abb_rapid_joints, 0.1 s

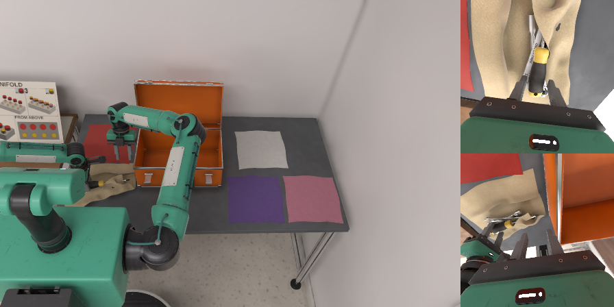R joints 101 11 -116 75 -56 81 -126, 600 -22 162, -33 1 -94, 0 -100 -1, 40. L joints 88 35 -112 105 82 -68 -11, 537 144 41, -1 0 -100, -99 -13 1, 45. Torso joints 711. Base. Camera -331 -364 1329, 64 -8 -77, -3 -100 8
T_ROB_R: MoveAbsJ [101.1,11.3,-115.9,74.7,-55.9,81.2,-126.1], vmax, fine, tool0;
T_ROB_R: g_MoveTo 40.3;
T_ROB_L: MoveAbsJ [88.0,34.7,-111.9,104.8,82.4,-68.5,-10.6], vmax, fine, tool0;
T_ROB_L: g_MoveTo 45.0;
Set_torso [710.9];
Set_base [0.0,0.0,0.0];

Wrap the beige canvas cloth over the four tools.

T_ROB_L: MoveAbsJ [88.2,34.8,-111.8,105.0,82.5,-68.6,-10.6], vmax, fine, tool0;
Set_base [0.0,0.1,0.0];
